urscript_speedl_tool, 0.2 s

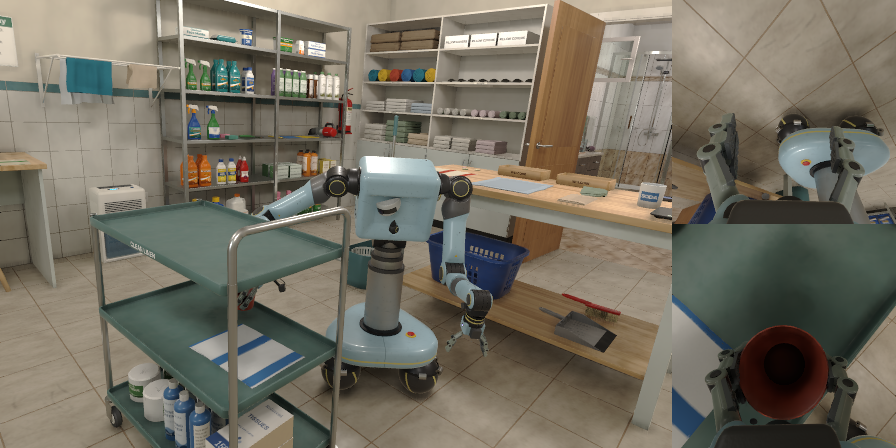R -303 701 1411, -54 84 -2, -4 0 100, 78. L 507 813 1342, 0 97 23, -100 0 0, 104. Camera 1233, 2 27 96, 100 -6 0

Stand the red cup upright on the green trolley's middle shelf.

speedl(in_tool([0.175, -0.022, 0.147, -0.31, 0.01, 0.46]), a=5) # right
rq_move(99) # right
speedl(in_tool([0.000, 0.000, 0.000, 0.00, 0.00, 0.00]), a=5) # left
rq_move(0) # left
